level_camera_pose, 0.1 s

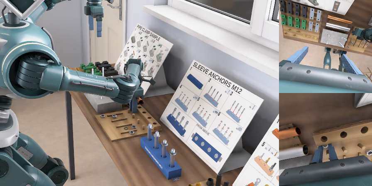R -2 765 1464, 0 100 -1, 41 -1 -91, 18. L -188 459 1645, 0 100 0, 40 0 -92, 110. Base. Camera 1547, 1 42 91, 100 -4 0
R499691616500600499541499409018 L453615661500600500540500408110 B500500500

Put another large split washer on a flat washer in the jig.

R499690616500600499541499409000
